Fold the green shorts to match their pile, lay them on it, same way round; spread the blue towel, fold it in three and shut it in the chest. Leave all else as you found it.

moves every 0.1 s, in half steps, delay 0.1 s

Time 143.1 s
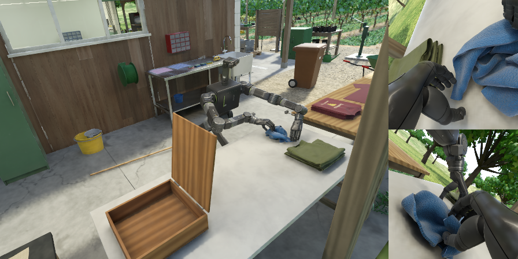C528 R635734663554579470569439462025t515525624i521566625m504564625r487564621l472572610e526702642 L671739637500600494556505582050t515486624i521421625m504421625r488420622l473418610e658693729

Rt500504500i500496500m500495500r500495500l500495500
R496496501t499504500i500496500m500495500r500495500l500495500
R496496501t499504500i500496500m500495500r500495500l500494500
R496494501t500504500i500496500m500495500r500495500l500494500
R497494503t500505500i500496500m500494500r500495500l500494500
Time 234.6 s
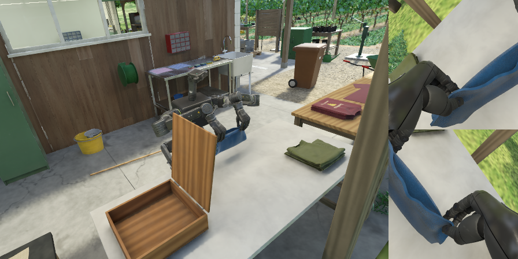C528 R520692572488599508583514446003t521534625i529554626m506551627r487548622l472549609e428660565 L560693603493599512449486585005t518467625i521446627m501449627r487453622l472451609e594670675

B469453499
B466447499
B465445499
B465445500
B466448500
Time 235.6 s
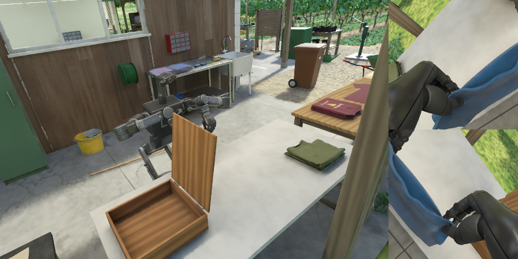C528 R464692568489599508583513445003t521534625i529554626m506551627r487548622l472549609e376660562 L504692599494599513450486585005t518467625i521446627m501449627r487453622l472451609e542671672

B500495500
B500488500
B500478500
B500469500
L487494498 B499460500
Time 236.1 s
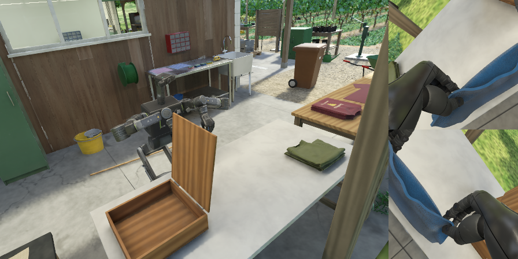C528 R459692564488599507583514445003t521534625i529554626m506551627r487548622l472549609e368660557 L499692595493599512450486585005t518467625i521446627m501449627r487453622l472451609e535670667

B499453500
B499448501
B500443501
B499439500
B499434500
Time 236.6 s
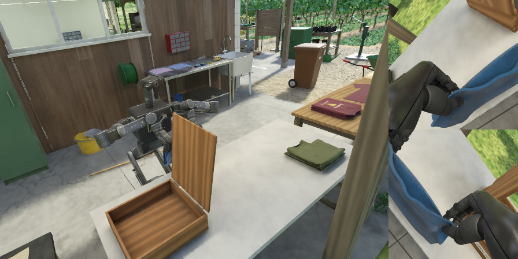C528 R437692548488599507583514445003t521534625i529554626m506551627r487548622l472549609e347660541 L477692579493599512450486585005t518467625i521446627m501449627r487453622l472451609e513670651

B499432500
B500430500
B499429500
B499430501
B499430501
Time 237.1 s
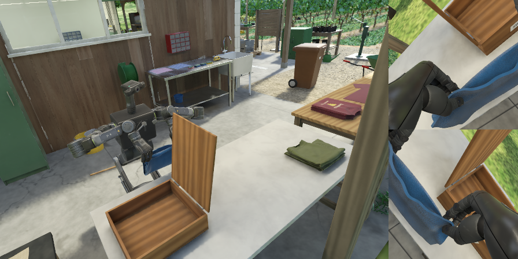C528 R408692527489599508583514445003t521534625i529554626m506551627r487548622l472549609e318660520 L448692557493599513449486585005t518467625i521446627m501449627r487453622l472451609e484670630

B499432500
B499436500
B499440500
B500445501
B500451501
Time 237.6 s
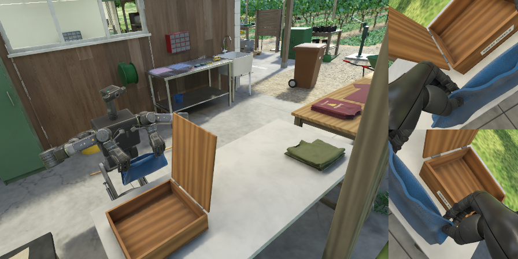C528 R381692508489599508583514446003t521534625i529554626m506551627r487548622l472549609e292660501 L421692538493599513449486585005t518467625i521446627m501449627r487453622l472451609e458670611

B500458500
B499465500
B499473500
B500481500
B500489500
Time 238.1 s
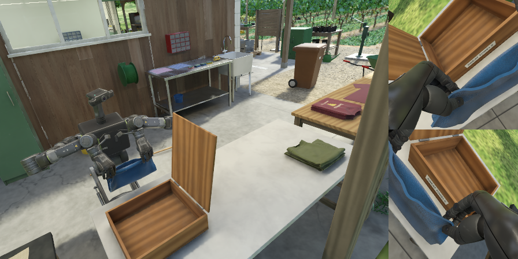C528 R368692498489599508583514446003t521534625i529554626m506551627r487548622l472549609e278660491 L408692528493599513449486585005t518467625i521446627m501449627r487453622l472451609e444670602

B502494500
B507490500
B516478500
B524465500
B531455499
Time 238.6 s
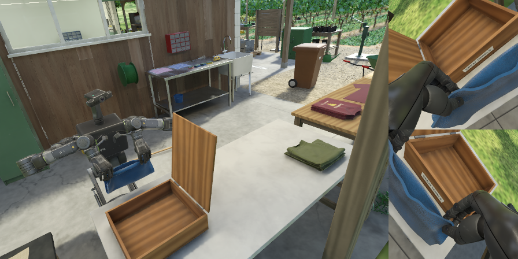C528 R365691490488599507583514446003t521534625i529554626m506551627r487548622l472549609e275660481 L405692520493599512449486585005t518467625i521446627m501449627r487453622l472451609e440670592

B535449499
B535449499
B533452500
B529459500
B522468500
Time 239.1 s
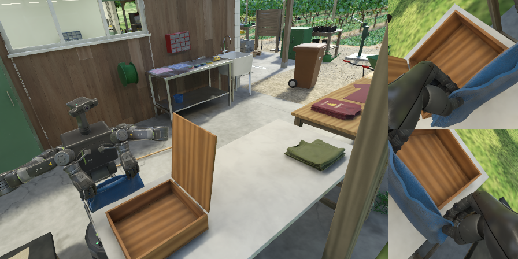C528 R354692457489599508583514445003t521534625i529554626m506551627r487548622l472549609e265660453 L394692487494599513449486585005t518467625i521446627m501449627r487453622l472451609e431670563

B513480499
hold
hold
hold
hold
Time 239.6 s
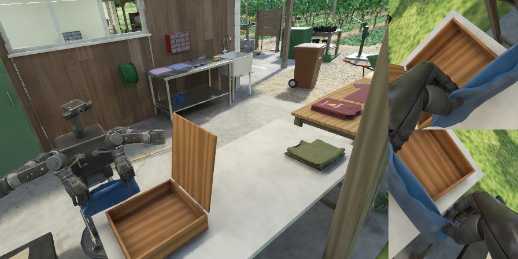C528 R353691455489599507583514445003t521534625i529554626m506551627r487548622l472549609e263660447 L393692485493599512449486585005t518467625i521446627m501449627r487453622l472451609e429670558

hold
hold
hold
hold
hold
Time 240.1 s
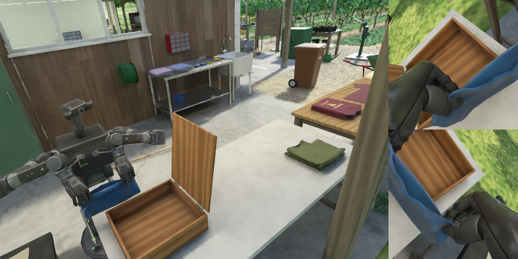C528 R352692454489599508583514445003t521534625i529554626m506551627r487548622l472549609e262660447 L392692484493599513450486585005t518467625i521446627m501449627r487453622l472451609e429670557

hold
hold
hold
hold
hold
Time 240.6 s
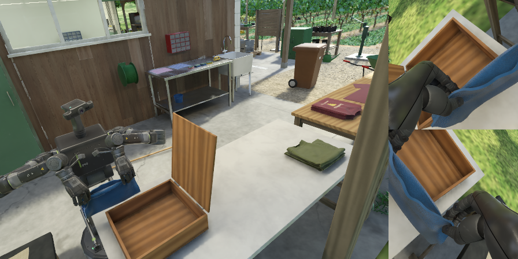C528 R352692454489599508583514445003t521534625i529554626m506551627r487548622l472549609e262660447 L392692484493599512450486585005t518467625i521446627m501449627r487453622l472451609e429670557

hold
hold
hold
hold
hold
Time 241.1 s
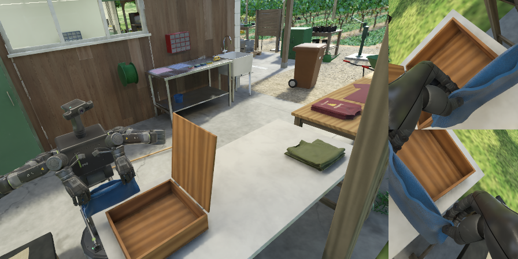C528 R352692454489599508583514445003t521534625i529554626m506551627r487548622l472549609e262660447 L392692484493599512450486585005t518467625i521446627m501449627r487453622l472451609e429670557

hold
hold
hold
hold
hold
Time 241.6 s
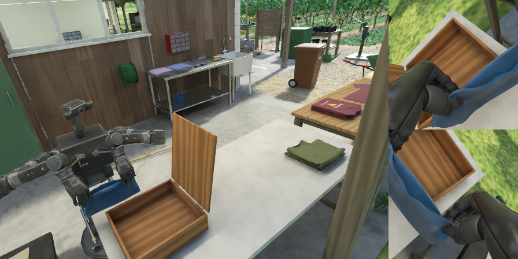C528 R352692454489599508583514445003t521534625i529554626m506551627r487548622l472549609e262660447 L392692484493599512450486585005t518467625i521446627m501449627r487453622l472451609e429670557

hold
hold
hold
hold
hold
R507488508 L507488508e503482513
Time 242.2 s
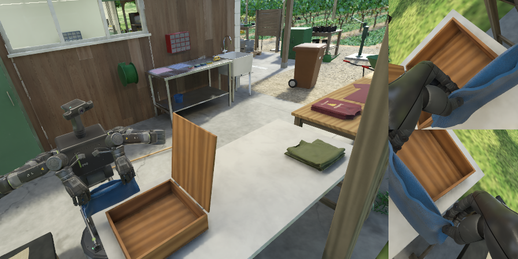C528 R352692454489599508583514445003t521534625i529554626m506551627r487548622l472549609e262660447 L392692484493599512450486585005t518467625i521446627m501449627r487453622l472451609e429670557

R515478514 L515478514e507474523
R523470520 L521468519e508472528
R525468520 L525468520e508484525
R530468519 L528468518e507486523
R531470518500498500500 L531468518
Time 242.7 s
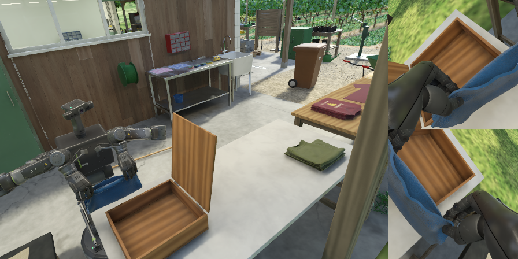C528 R357686457488599508583514445003t521534625i529554626m506551627r487548622l472549609e268656448 L397687488493599512450486585005t518467625i521446627m501449627r487453622l472451609e430665563

R534472515 L534472515
R537476513 L539476514498498501500
R543482510 L545482509
R548490506 L548488506
R554492501 L554492501
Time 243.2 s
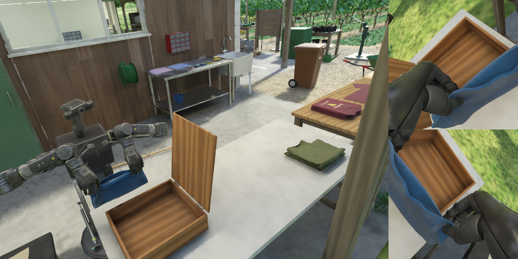C528 R367682460488599508583514446003t521534625i529554626m506551627r487548622l472549609e279653450 L407682490492599512449486585005t518467625i521446627m501449627r487453622l472451609e432665568

R558494497 L558494500
R561494495 L563492496
R561496495 L563494493
R559496492 L559494492
R555496490 L555496490
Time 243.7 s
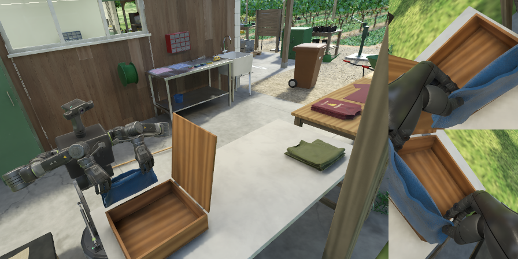C528 R383681458488599508583514446003t521534625i529554626m506551626r487548622l472549609e292652454 L423681488492599512449486585005t518467625i521446627m501449627r487453622l472451609e433666571

R548500485 L546502487
R540510482e537502516 L541510483
R536524477 L536524477
R530536474 L532536473e499514490
R526546475 L525546474
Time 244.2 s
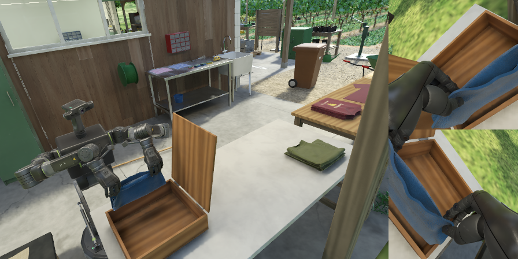C528 R392685454488599508583514446003t521534625i529554626m506551626r487548622l472549609e301654457 L432685484492599512449486585005t518467625i521446627m501449627r487453622l472451609e433668569

R520550477 L520548477
R514548483 L514548483
R510544487 L510544487
R507542489 L507542489
R503540492 L503540492
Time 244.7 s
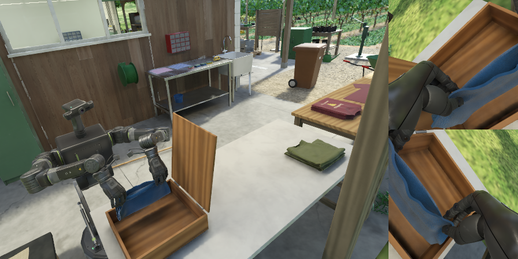C528 R396697450488599508583514446003t521534625i529554626m506551627r487548622l472549609e303660456 L436697480492599512449486585005t518467625i521446627m501449627r487453622l472451609e434673568

R502540493 L502540493
R500538494 L502538496
R499536496 L500536497
R497532497 L499530498
R499520498 L499520498
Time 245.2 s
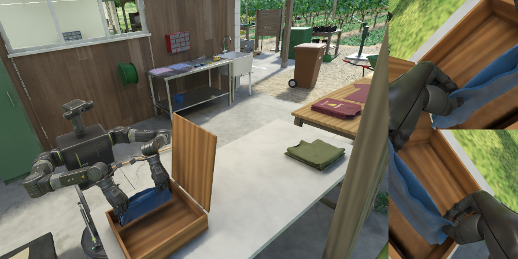C528 R397706448488599508583514446003t521534625i529554626m506551627r487548622l472549609e303665455 L437706478492599512449486585005t518467625i521446627m501449627r487453622l472451609e434678569

L497506500
R497498500
hold
hold
hold
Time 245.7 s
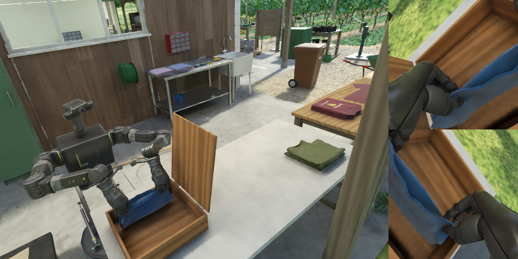C528 R397707448488599507583514446003t521534625i529554626m506551627r487548622l472549609e303666455 L437707478492599512449486585005t518467625i521446627m501449627r487453622l472451609e434679569

hold
R494498500
hold
hold
hold
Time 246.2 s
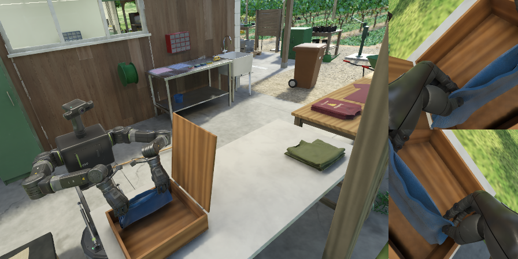C528 R397707448488599507583514446003t521534625i529554626m506551626r487548622l472549609e303666455 L437707478492599512449486585005t518467625i521446627m501449627r487453622l472451609e434679569

hold
R499502496 L500502497
R503508492500498500500 L503508492502498499500
R507516489 L505516488502496499500
R508518488e510504505 L505518485
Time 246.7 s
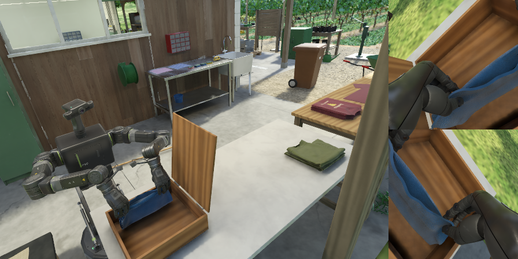C528 R398709447488599507583514447003t521534625i529554626m506551626r487548622l472549609e304667455 L438709477493599512448486584005t518467625i521446627m501449627r487453622l472451609e434679568

R508520485500498500500e510508505 L508520485499496498500
R508518485499498498500 L508518485
R510522484 L510520484
R511522482 L510520481499498498500
R511524480499500496500 L511524480496498498500
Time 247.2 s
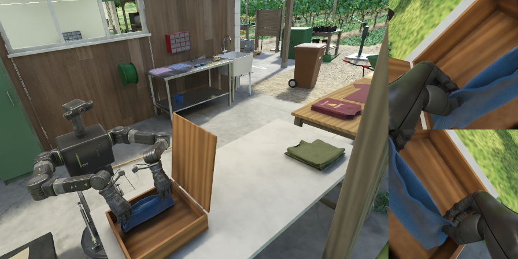C528 R401714443488599507584514447003t521534625i529554626m506551626r487548622l472549609e307670456 L440714473493599512446486583005t518467625i521446627m501449627r487453622l472451609e433682565

R511524480 L511524480
R511524480499500496500 L513524481496500498500
R511524480497498497500 L511524480497500497500
R511526480496500495500 L513526481496500495500
R510528481496500495500 L511526482
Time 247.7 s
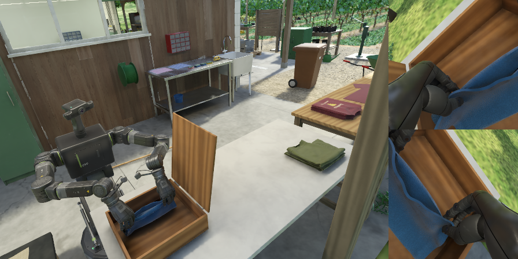C528 R404721438491599506584511447003t521535625i529554626m506551627r487548622l472549609e309674457 L444721468495599509446489583005t518467625i521446627m501449627r487453622l472451609e432685562

R511528482498500494500 L511526482495500497500
R510526484498500494500 L511526482495500497500
R510526484 L510528484
R508526485496500495500 L508526485497500497500
R507526486 L508526488496500495500
